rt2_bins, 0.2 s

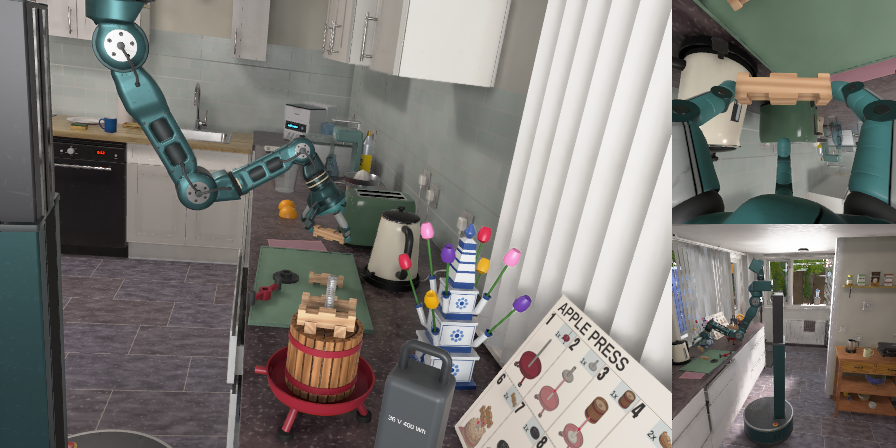R 613 66 1008, 43 45 -78, -37 88 31, 97, tips 0 -61 152, 52 30 152, -43 25 152. Base. Camera 167 -1250 1452, 31 90 -30, 95 -29 12

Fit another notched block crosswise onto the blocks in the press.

0 119 93 140 128 128 111 114 128 128 128 128 128 128 128 128 128 128 128 128
